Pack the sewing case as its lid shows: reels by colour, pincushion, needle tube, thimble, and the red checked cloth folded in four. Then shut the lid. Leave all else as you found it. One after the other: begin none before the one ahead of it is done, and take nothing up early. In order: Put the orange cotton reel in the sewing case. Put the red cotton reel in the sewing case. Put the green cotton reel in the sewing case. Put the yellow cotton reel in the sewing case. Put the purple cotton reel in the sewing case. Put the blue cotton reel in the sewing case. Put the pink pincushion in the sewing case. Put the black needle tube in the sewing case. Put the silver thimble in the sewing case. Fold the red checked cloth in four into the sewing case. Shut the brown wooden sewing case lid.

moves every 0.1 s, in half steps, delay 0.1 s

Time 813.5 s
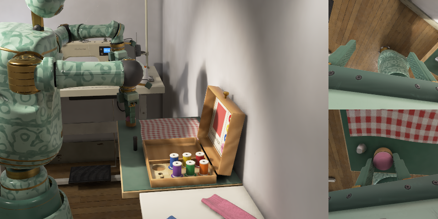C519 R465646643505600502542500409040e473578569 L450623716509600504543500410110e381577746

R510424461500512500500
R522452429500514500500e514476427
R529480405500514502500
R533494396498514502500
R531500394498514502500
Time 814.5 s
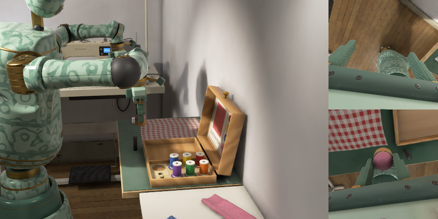C519 R480632597506600501518500402040e471571521 L450623716509600504543500410110e381577746

R533502394498514500500
R531500394500514500500
R531500396500514500500
R531502394498514500500
R533502394498514500500
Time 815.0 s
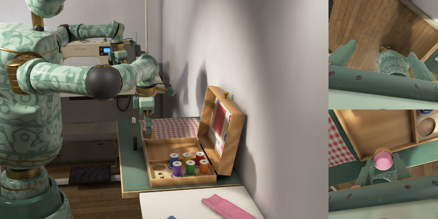C519 R490633568506600501505501400040e458571498 L450622716509600504543500410110e381577746

R533502396498514500500
R526514411498510500500
R518534436498506500500
R510544463
R505538485
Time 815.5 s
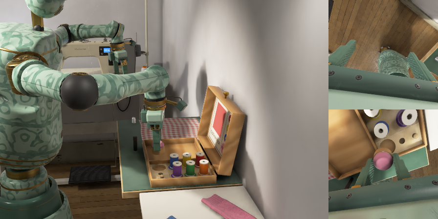C519 R497638546506600500495500400040e449574489 L450622716509600504543500410110e381577746

R501524496
hold
R498500500
hold
hold
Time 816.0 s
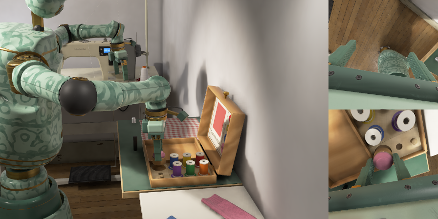C519 R497642545506600499496500400040e449576489 L450622716509600504543500410110e381577746

R498508500
R498516500
R500518500
R500518500
R498518500
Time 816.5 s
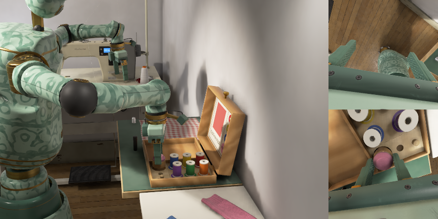C519 R497646545506600499496500400040e449577489 L450622716509600504543500410110e381577746

R498514500
hold
hold
hold
R500500500500500500510
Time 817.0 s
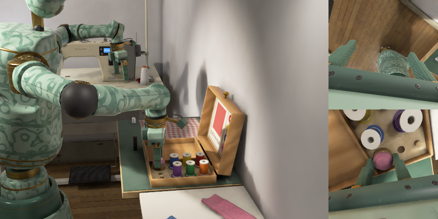C519 R497648545506600500496500400040e449578489 L450622716509600504543500410110e381577746

R500500500500500500508
hold
hold
R498490500
R500472500
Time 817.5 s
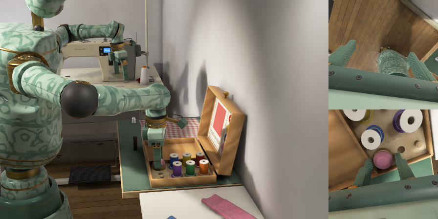C519 R497647545506600500496500400048e449578489 L450623716509600504543500410110e381577746

R494452511500500498500
R485436528
R474444550500500498500
R464468571501500496500
R456488584
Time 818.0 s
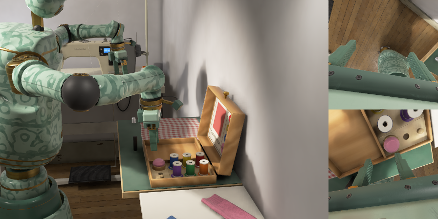C519 R492635555509600500496500400048e452573491 L450622716509600504543500410110e381577746

R452494587498500498500
R454494586498500498500
R454494586500500498500
R457496578500500498500
R463502565500500498500
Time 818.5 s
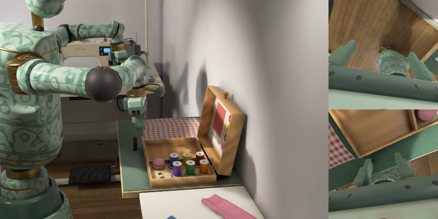C519 R479633578511599498495499400048e464572507 L450623716509600504543500410110e381577746

R474508547
R486512526
R492512513
hold
hold
